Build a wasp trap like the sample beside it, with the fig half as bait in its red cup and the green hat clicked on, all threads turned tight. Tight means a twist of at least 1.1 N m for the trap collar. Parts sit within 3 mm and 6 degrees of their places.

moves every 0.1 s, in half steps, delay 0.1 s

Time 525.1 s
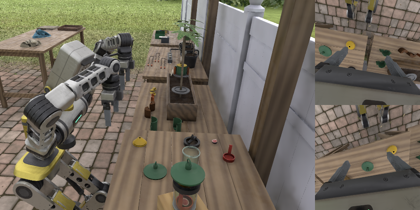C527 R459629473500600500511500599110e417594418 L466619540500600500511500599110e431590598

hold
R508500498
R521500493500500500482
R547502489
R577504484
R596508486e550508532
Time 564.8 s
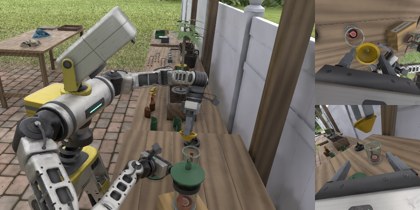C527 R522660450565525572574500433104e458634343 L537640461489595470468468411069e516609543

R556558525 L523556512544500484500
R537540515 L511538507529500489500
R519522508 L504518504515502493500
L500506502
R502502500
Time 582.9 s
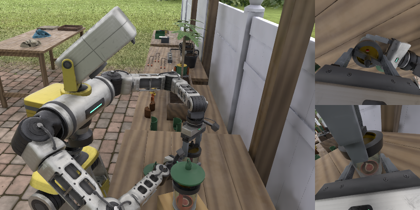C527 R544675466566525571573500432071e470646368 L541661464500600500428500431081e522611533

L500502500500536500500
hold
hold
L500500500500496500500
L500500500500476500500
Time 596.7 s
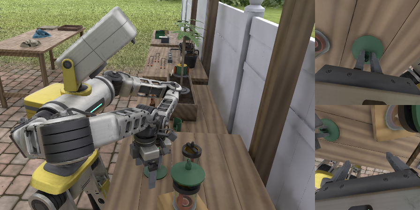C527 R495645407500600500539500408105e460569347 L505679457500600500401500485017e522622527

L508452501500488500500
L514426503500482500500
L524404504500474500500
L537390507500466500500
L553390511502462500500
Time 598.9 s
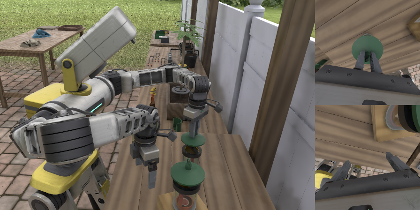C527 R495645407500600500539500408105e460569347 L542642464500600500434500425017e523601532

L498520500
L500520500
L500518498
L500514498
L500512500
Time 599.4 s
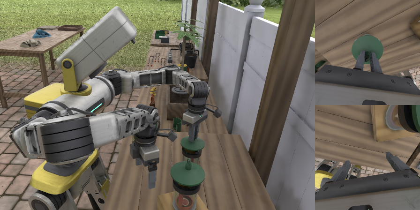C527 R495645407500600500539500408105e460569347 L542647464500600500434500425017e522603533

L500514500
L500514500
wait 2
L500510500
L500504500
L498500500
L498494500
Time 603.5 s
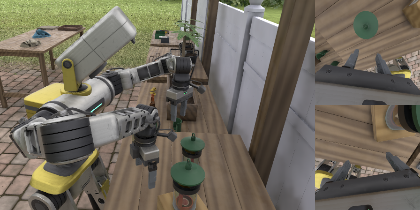C527 R495645407500600500539500408105e460569347 L526626471500600500434500425050e518592540

done
